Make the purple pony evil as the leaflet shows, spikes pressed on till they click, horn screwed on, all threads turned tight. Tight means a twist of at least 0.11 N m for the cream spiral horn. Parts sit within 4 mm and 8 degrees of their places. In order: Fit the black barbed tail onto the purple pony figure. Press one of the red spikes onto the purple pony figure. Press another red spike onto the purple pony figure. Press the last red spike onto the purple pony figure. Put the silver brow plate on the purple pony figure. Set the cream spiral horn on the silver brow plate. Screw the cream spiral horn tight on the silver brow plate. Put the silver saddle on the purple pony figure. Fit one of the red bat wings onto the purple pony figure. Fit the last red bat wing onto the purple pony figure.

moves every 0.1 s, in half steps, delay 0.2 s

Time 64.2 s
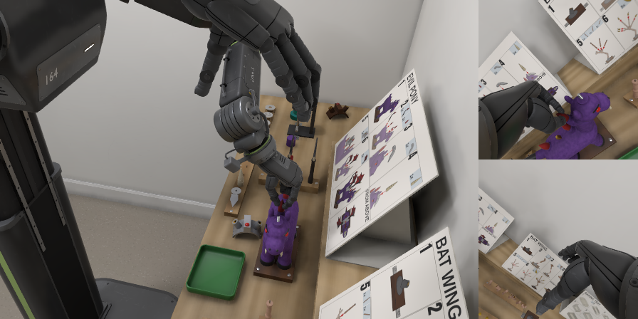C538 R507544335500600500597500476081t513490603i518589604m503590605r489590602l476588586e414493312 L527642400500600498403501523000t509470603i514455604m506462553r491464548l482465543e502578480

L500518506
L498520507t509475488i504521489m500500499l500499500
L498520507t506476489i505523488
L500522506
hold
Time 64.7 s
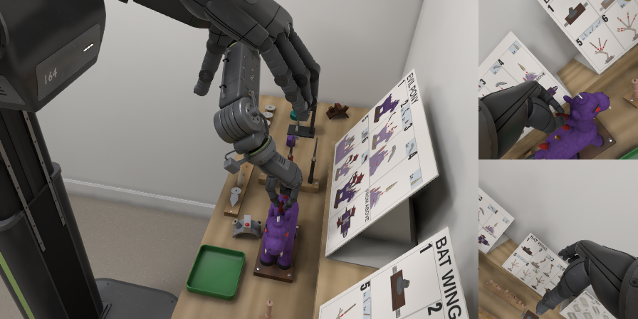C538 R507543335500600500597500476081t513490603i518589604m503590605r489590602l476588586e414493312 L527643399500600498403501523000t509470603i514454604m506462553r491464547l482465543e501578480

L500520508
hold
hold
L501510510
L501502510
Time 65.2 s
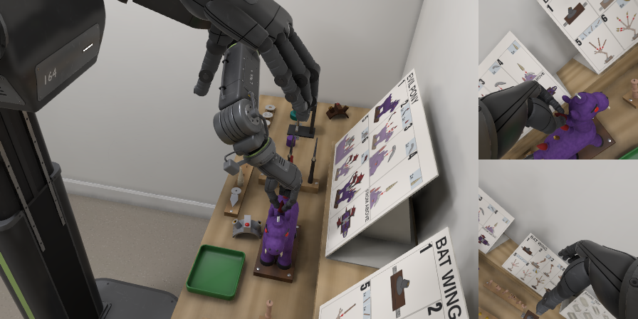C538 R507543335500600500597500476081t513490603i518589604m503590605r489590602l476588586e414493312 L527643399500600498403501523000t509470603i514455604m506462552r491464547l481465543e501578479

L501494510e505490503
L501488510
L498488509
L498490509
hold
hold
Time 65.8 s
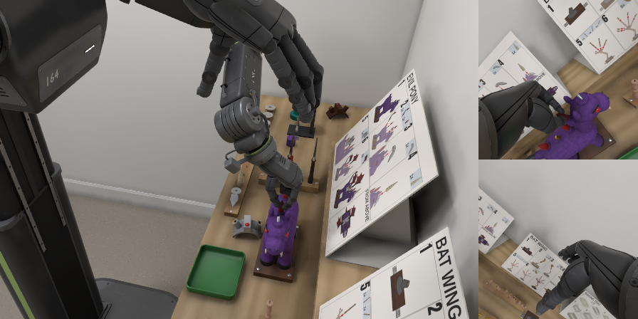C538 R507544335500600500597500476081t513490603i518589604m503590605r489590602l476588586e414494312 L527642399500600498403500523000t510470604i514455605m506462552r491464547l481465543e502577480

hold
hold
Lt502488496i502512495
Lt500501500i500501500
Lt500501500i500499500
Lt500502500i500499500
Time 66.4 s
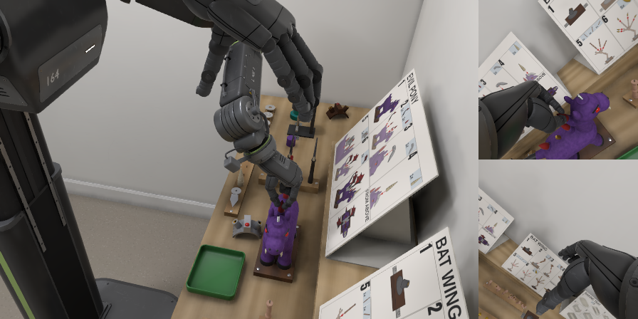C538 R507544335500600500597500476081t513490603i518589604m503590605r489590602l476588586e414494312 L527642399500600498403500523000t511469603i514454605m506462552r491464547l481465543e502577480

Lt500502500i500499499
Lt500503500i500499499
Lt500508500i499491499m500501504r500502502l501502502
Lt501508501i499487500m500501503r500501502l500501502
Lt501507501i499490501m499501506r500502505l501502504
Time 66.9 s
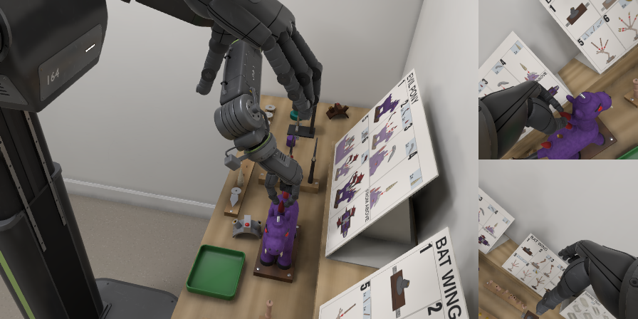C538 R507543336500600500597500476081t513490603i518589604m503590605r489590602l476588586e414494312 L527641400500600498403500523004t511473604i514451605m506462552r491464547l481465543e502577480

Li500496501m499500505r500500504
Lm500500505r500501503l500500502
Li500501500m500500502r500500502l500500501
L499496502m500500502r500500502l500500501
L499488502m500500502r500500502
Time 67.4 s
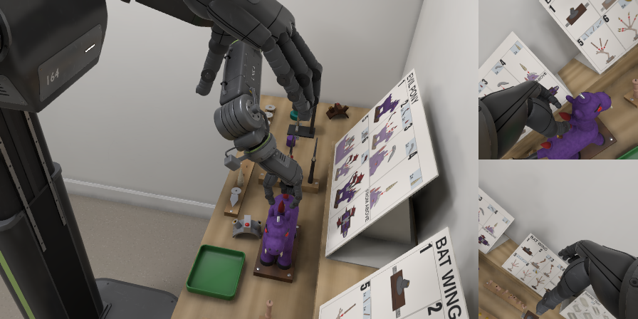C538 R507543335500600500597500476081t513490603i518589604m503590605r489590602l476588586e414494312 L527641400500600498403500523016t512481605i513440606m505464560r491466553l482467547e502577480

L499478502l500500501
L498464501r500500501l500500501
L498460501r500500501l500500501
L498464501e510472499
L499474502l501500501e510474499
hold
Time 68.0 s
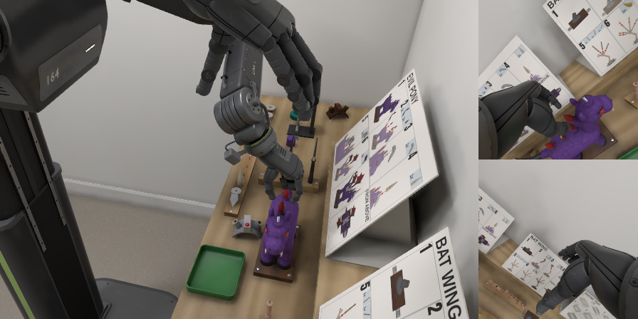C538 R507543335500600500597500476081t513490603i518589604m503590605r489590602l476588586e414494312 L527637400500600498403500523016t512481605i513440606m505464562r492466555l482467549e503575481

hold
hold
hold
hold
Lt500503501i500496501m500500504
Lt500512501i502487501m499496518
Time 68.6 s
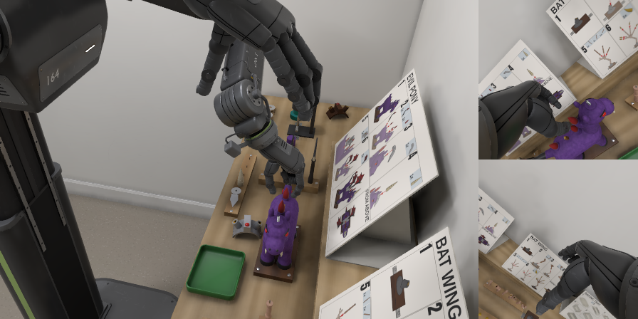C538 R507543335500600500597500476081t513490603i518589604m503590605r489590602l476588586e414494312 L527634400500600498403500523016t512481605i513440606m505464562r492466555l482467550e504572481

Lt500522500i504478500m498477536
Lt501525498i505476498m499459538
Lt501519498i505483498m501452524
Li504492498m502468507
Lt500504499m501482500
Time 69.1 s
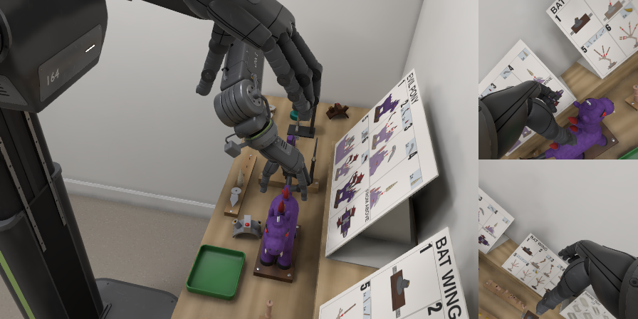C538 R507543335500600500597500476081t513490603i518589604m503590605r489590602l476588586e414494312 L527634400500600498403500523065t512504605i517415606m504436603r492466555l482467550e504572481

hold
L497498503t500498501i500502500m500504500
L493502512t500492501i500507500m500512500
L489508528500502500500t500488501i500509500m500512500
L477520554500504500500t500488501m500512500
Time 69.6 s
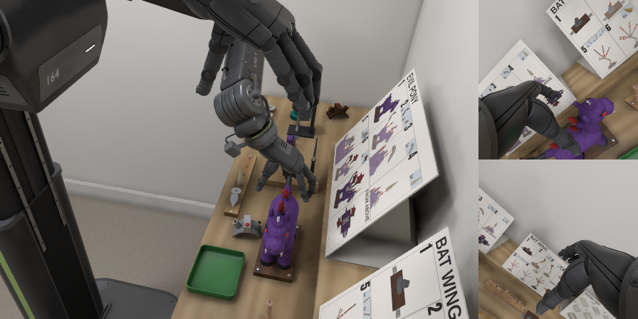C538 R507543335500600500597500476081t513490603i518589604m503590605r489590602l476588586e414494312 L527634400500600498403500523081t513510604i520416606m505414605r492466555l482467550e504572481

L466532580500506500500i500508499m500512500
L455542603500508500500t500496499i500510500m500510500e471506593
L449550617500510500500t500497498i500509500m500505500e462504604
L448560624502510499500t500493499i500504500m500503500
L448566622502510501500t500499500m500502500
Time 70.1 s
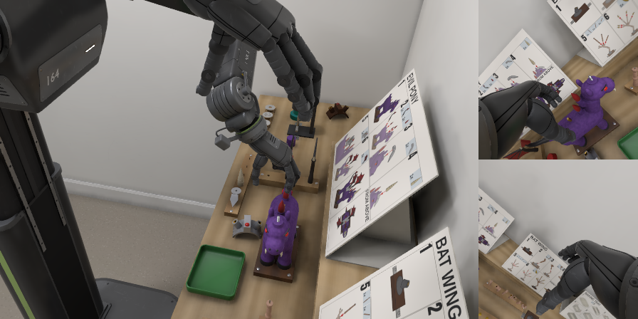C538 R507543335500600500597500476081t513490603i518589604m503590605r489590602l476588586e414494312 L522639413500600498404501526052t513496605i520431606m505432605r492466555l482467550e501573491

L449576617502510501500t500490500i500506499m500507499r500500499l500500499
L450582613501510502500t500497500i500501500m500501500r500501500l500500501
L451588611500510500500t500493499i500503499m500502499l500501500e443510573
L452592606502510499500t500499500i500498500m500497500l500500501
L457590601502510499500
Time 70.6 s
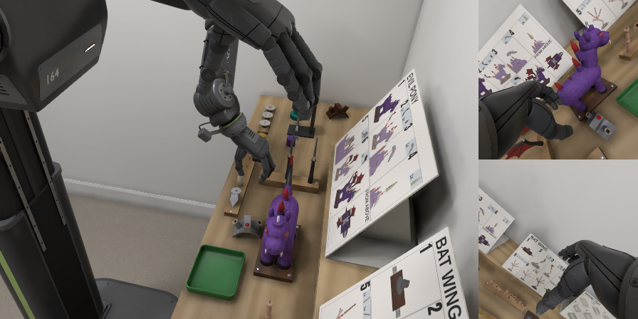C538 R507543335500600500597500476081t513490603i518589604m503590605r489590602l476588586e414494312 L512653436500600499406500533038t513488605i520436605m505437605r492466555l482467550e491575511

L460584591502510499500
L469568568
L477550546500506500500
L488530524
hold
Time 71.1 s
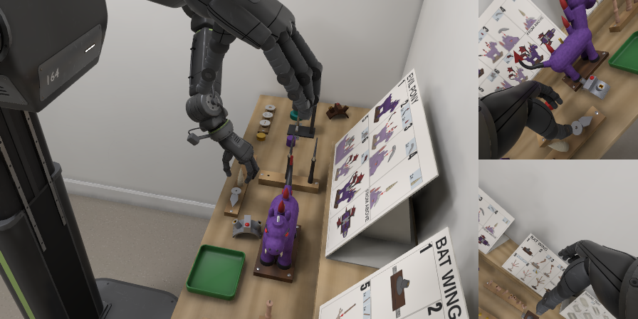C538 R507543336500600500597500476081t513490603i518589604m503590605r489590602l476588586e414494312 L505670454500600500408500539039t513487605i520435605m505435605r492467555l482467550e481578521

L497504503
hold
hold
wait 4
L499510498
L499524498
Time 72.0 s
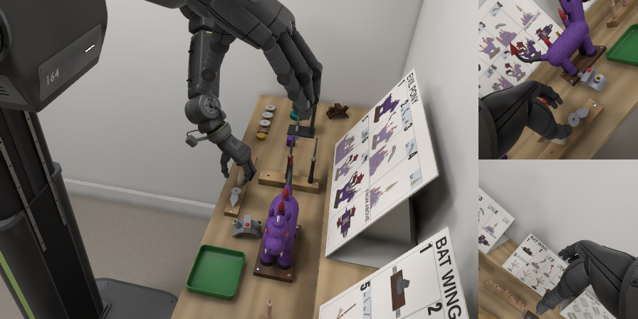C538 R507543336500600500597500476081t513490603i518589604m503590605r489590602l476588586e414494312 L504672456500600500408500540039t513487605i520435605m505435605r492467555l482467550e479579522

L499542498
L499554498e505530472
L499552498
L499542498
L498526499
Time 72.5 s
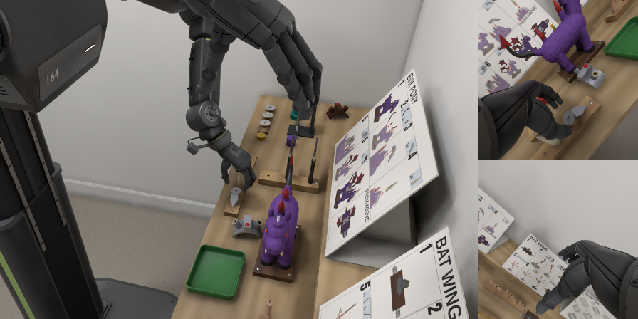C538 R507543336500600500597500476081t513490603i518589604m503590605r489590602l476588586e414494312 L504679455500600500408500540039t513487605i520435605m505435605r492467555l482467550e479582520

hold
hold
Lt500497500i500502500m500502500
Lt500491500i500508500m500508500
Lt500498499i500501500m500501500
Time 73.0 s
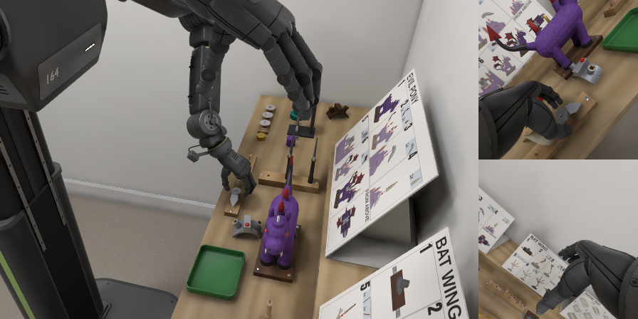C538 R507543336500600500597500476081t513490603i518589604m503590605r489590602l476588586e414493312 L504683455500600500408500540039t513487605i520435605m505435605r492467555l482467550e480585517

Lt500493499i500503500m500502500r500499499l500500499
Lt500497500i500503500m500503500r500499500l501500500
hold
Lt500497500i500504500m500504500r500500501
Lt499500500i501500500m500499500
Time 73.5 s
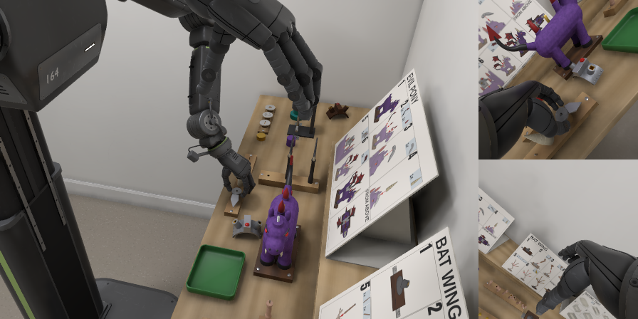C538 R507543336500600500597500476081t513490603i518589604m503590605r489590602l476588586e414493312 L504683455500600500408500540027t513479604i520440605m505439605r492466555l482467550e479585517

Lt500496499i500501500m500501500r500500499l500500499
Lt500495499i500501500r500500497l500500498
Lt500496499
Ll500500498
Lt500496499i500502499m500502499r500500498l500500498
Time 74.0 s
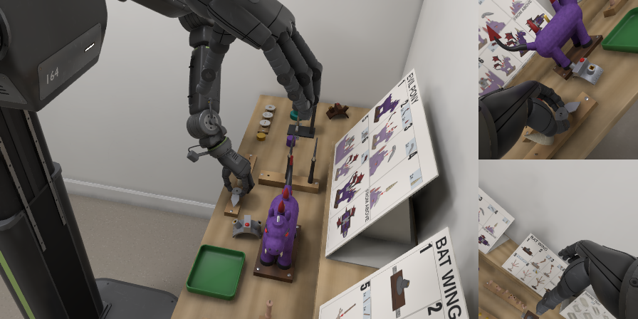C538 R507543336500600500597500476081t513490603i518589604m503590605r489590602l476588586e414493312 L504683455500600500408500540023t513478604i520443605m505442605r492466554l482467549e480585517

L498500501
Li500501500r500499498l500499499
hold
Lt501495499i499502500m500502500l500499499
Lr500500499
L500500500l500500499
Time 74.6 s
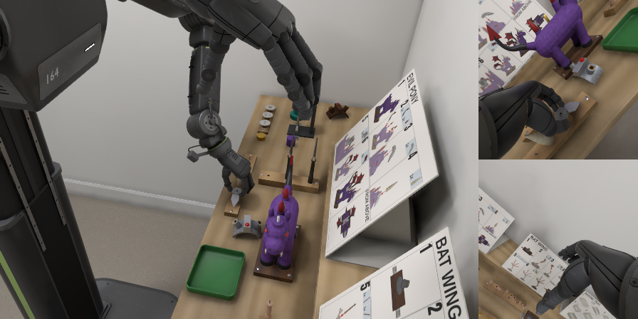C538 R507543336500600500597500476081t513490603i518589604m503590605r489590602l476588586e414493312 L504683455500600500408500540022t513477604i520443605m505443605r492465551l482466546e479585517

Lt501494499m500503499
Lr500499499l500500499
L498494501t500494499i500503499
L498482501r500499499
L499460496t500493499
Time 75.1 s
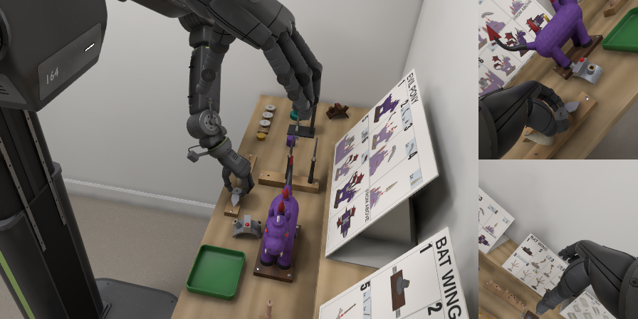C538 R507543336500600500597500476081t513490603i518589604m503590605r489590602l476588586e414493312 L504683455500600500408500540021t513477604i519443605m505443605r492465550l482466545e479585517

L499434488l500500499
L502414470r500500499
L502402448t501492498m500503499e527462499
L505400426i500504499m500504499
L505400412t501491498r499499499l500499499
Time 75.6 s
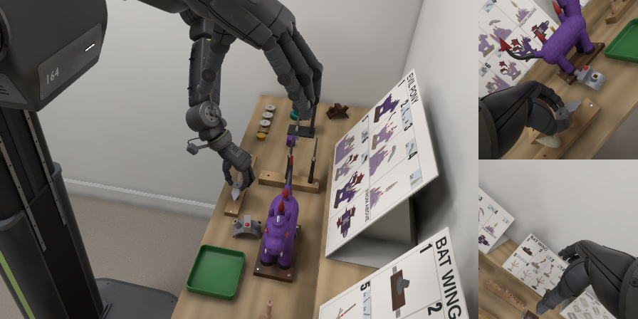C538 R507543336500600500597500476081t513490603i518589604m503590605r489590602l476588586e414493312 L504677454500600500408500540021t513477604i520443605m505443605r492464549l482466544e480581519

L507402403
L506402401
L506402401500500500500e554484438
L506402401e556482431
L508404400e556480423
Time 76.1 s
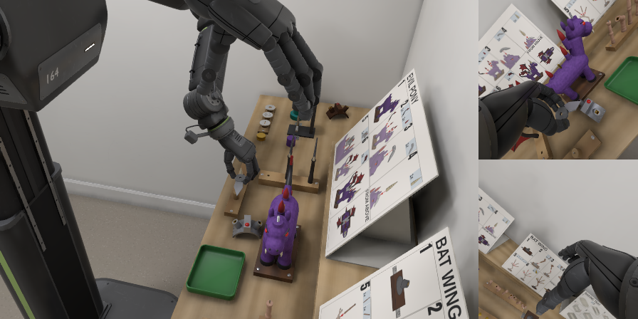C538 R507544335500600500597500476081t513490603i518589604m503590605r489590602l476588586e414493312 L506656437500600500408500540020t513476604i520443605m505443605r491464548l481465543e488577514

L510408398500498500500e554480417
L517416394e550482408
L528430389e547480398
L544452385e547468388
L558474383e539470384
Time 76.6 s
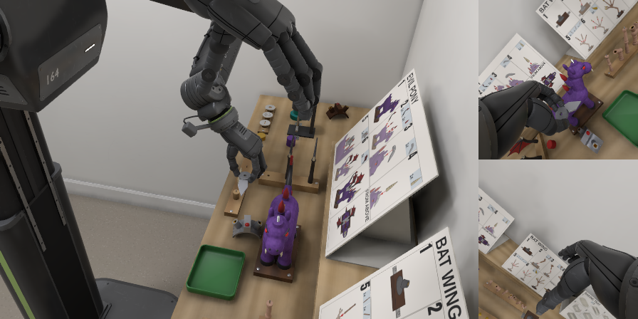C538 R507543335500600500597500476081t513490603i518589604m503590605r489590602l476588586e414494312 L508638417500600500408500539020t513476604i520443605m505443605r491464548l481465543e498573499

L563492388499500498500e528480389
L565500396e516492398
L553510420
L536518449
L518520474
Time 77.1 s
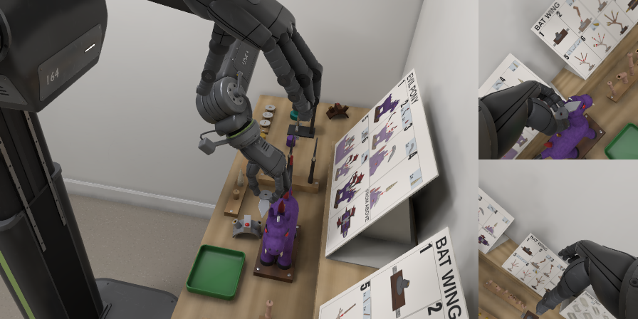C538 R507544335500600500597500476081t513490603i518589604m503590605r489590602l476588586e414494312 L518632397500600500408500539020t513476604i520443605m505443605r491464548l481465543e505569477

hold
L502508501498500499500
hold
hold
L499500502
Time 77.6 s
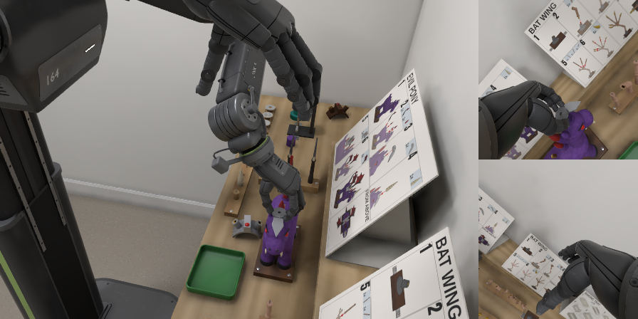C538 R507543335500600500597500476081t513490603i518589604m503590605r489590602l476588586e414494312 L524635387501600500408501539020t513476604i520443605m505443605r491464548l481465543e505570470

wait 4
L499498504
hold
hold
hold
L497500503499500498500
L495502505501498498500
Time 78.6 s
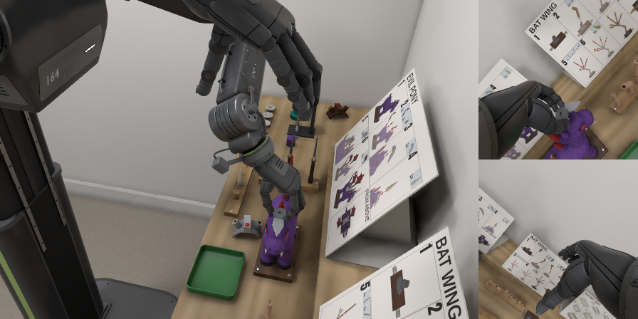C538 R507544335500600500597500476081t513490603i518589604m503590605r489590602l476588586e414494312 L524635388501600499408501539020t513476604i520443605m505443605r491464548l481465543e505571471

L495504505501498496500
L495504505503500495500
L495506503
L497508503
L497512503
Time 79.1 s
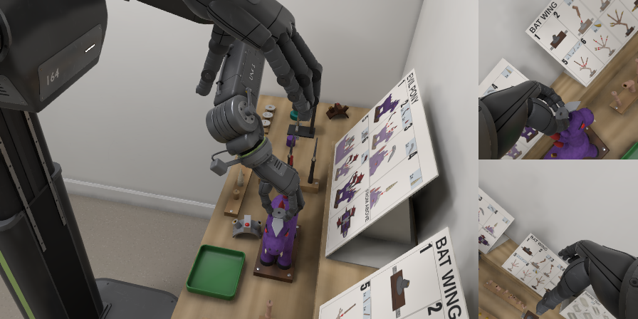C538 R507544335500600500597500476081t513490603i518589604m503590605r489590602l476588586e414494312 L524636388503600500408502538020t513476604i520443605m505443605r491464548l481465543e505571471

L499514502
L499516502
L499516502
L499514502
L499512502
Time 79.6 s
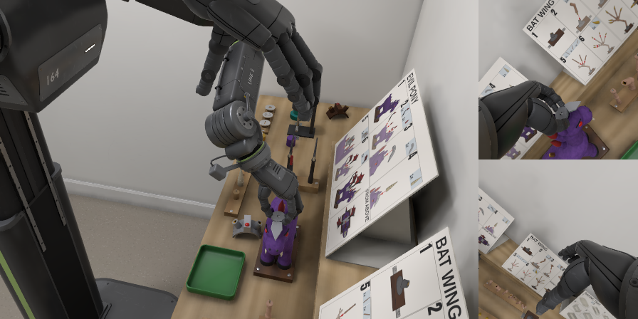C538 R507544335500600500597500476081t513490603i518589604m503590605r489590602l476588586e414494312 L524639388504600501408503538020t513476604i520443605m505443605r491464548l481465543e504573470

hold
hold
hold
hold
Lt501496499i499502500m500502500
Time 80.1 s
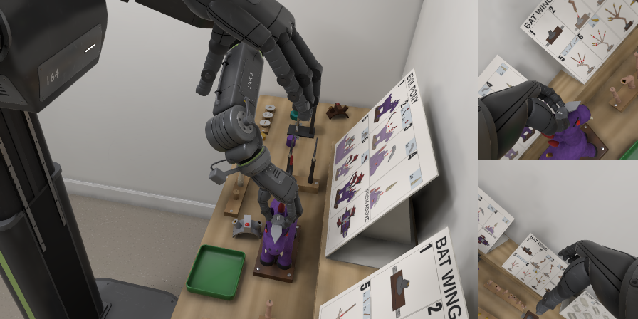C538 R507543335500600500597500476081t513490603i518589604m503590605r489590602l476588586e414494312 L524641388503600501408503539020t513476604i520443605m505443605r491464548l481465543e504574470

Lt500501500i500501500m500501500
Li500499500m500499500
Lt500502500i500498500m500498500
Lt500502500i500497500m500497500
Lt500503500i500497500m500497500
Lt500506500i500496500m500496500r500502502l501501502
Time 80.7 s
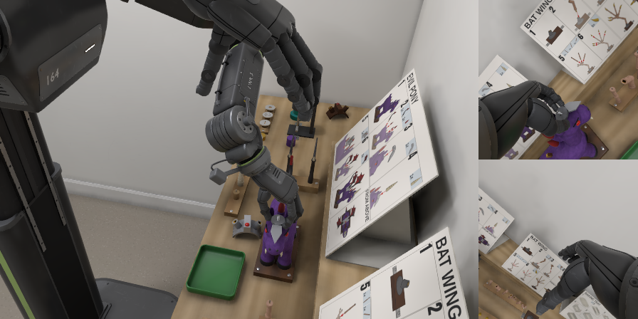C538 R507544335500600500597500476081t513490603i518589604m503590605r489590602l476588586e414494312 L524641388504600501408503538024t513478604i520441605m505441605r491464548l481465543e504574470

Lr500501503l500501503
Lt500504500r500502505l501502504
Lm500499500r500500503l500501502
Lr500500503l501502503
Lt500501500i500499500
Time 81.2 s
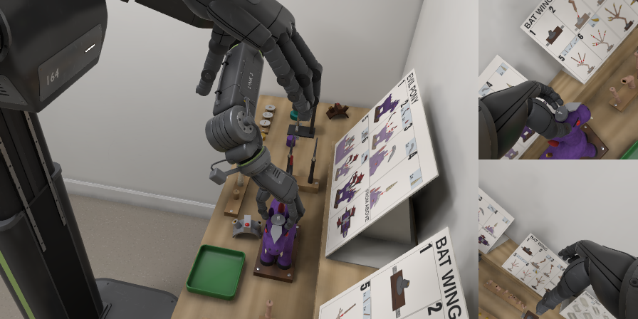C538 R507544335500600500597500476081t513490603i518589604m503590605r489590602l476588586e414494312 L524641388504600501408503538034t513484604i520437605m505437605r491466551l482466547e504574470

hold
Lr500500502l500500501
hold
hold
Lr500501501l500499501
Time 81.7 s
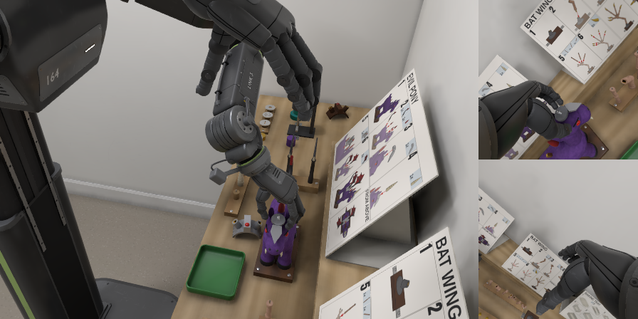C538 R507544335500600500597500476081t513490603i518589604m503590605r489590602l476588586e414494312 L524641388504600501408503538036t513485604i520436605m505437605r491465554l482468549e504574470

hold
hold
L498486501
L498474507t500499500m500501500
L503466528500498500500i500501500e507476527
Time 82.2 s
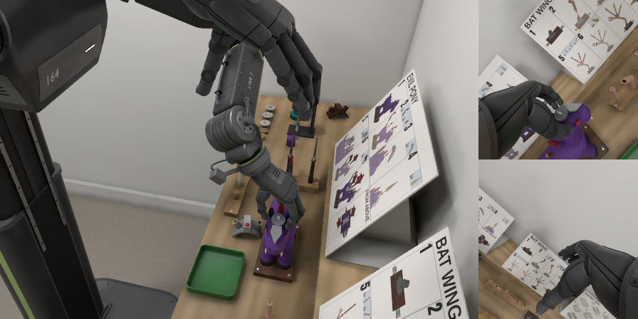C538 R507544335500600500597500476081t513490603i518589604m503590605r489590602l476588586e414494312 L524641388504600501408503538036t513485604i520436605m505437605r491466556l482467550e504574470

L509470558500496500500e506474552
L517486595498494501500e501474582
L518504621499494502500
L508524639499492502500
L495540642501492502500
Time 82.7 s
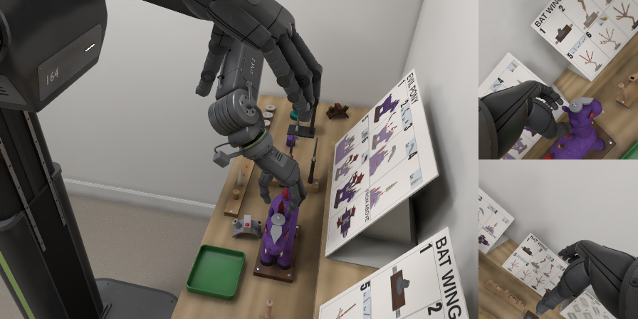C538 R507544335500600500597500476081t513490603i518589604m503590605r489590602l476588586e414493312 L525636395504600501407503537034t513484604i520437605m505438605r491466556l482467550e505570477

L477552639501492502500
L465560634501492502500e453512604
L456564630501492502500e449512596
L454566628501492502500e446508591
L453568626501494502500e441508588
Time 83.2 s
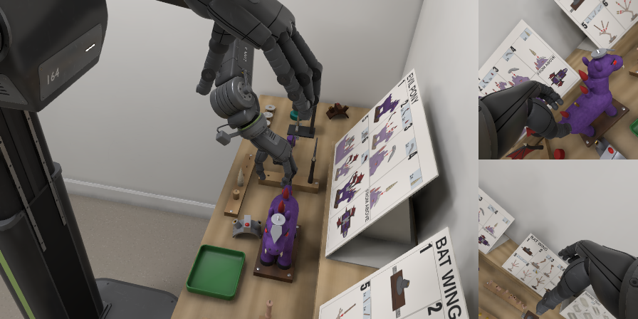C538 R507543336500600500597500476081t513490603i518589604m503590605r489590602l476588586e414494312 L523645424502600500405502532034t513484604i520437605m505438605r491466556l482467550e499571500

L451568627501494502500e437506583
L451568627501492502500e436504577
L451566627501492502500e434502572
L454564622499492502500e438500562
L458560613501494502500
